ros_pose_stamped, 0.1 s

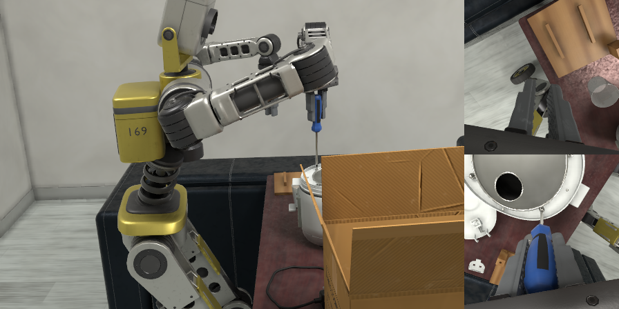R 378 40 324, -1 2 -100, -85 -53 0, 24. L 291 391 243, -1 0 -100, 69 -73 0, 15. Base. Camera 128 -1618 817, 1 94 -33, 100 -4 -7
right_pose: {position: {x: 0.3785, y: 0.0403, z: 0.3243}, orientation: {x: -0.874, y: 0.486, z: 0.009, w: 0.007}}
right_gripper: {position: 0.0239}
left_pose: {position: {x: 0.2905, y: 0.3907, z: 0.2430}, orientation: {x: -0.929, y: -0.370, z: 0.004, w: 0.001}}
left_gripper: {position: 0.0145}
base: {forward: 0.0000, left: 0.0000, turn_left: 0.000}

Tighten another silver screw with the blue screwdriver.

right_pose: {position: {x: 0.3795, y: 0.0405, z: 0.3243}, orientation: {x: -0.964, y: 0.264, z: 0.010, w: 0.010}}
right_gripper: {position: 0.0000}
left_pose: {position: {x: 0.2903, y: 0.3905, z: 0.2429}, orientation: {x: -0.929, y: -0.370, z: 0.004, w: 0.001}}
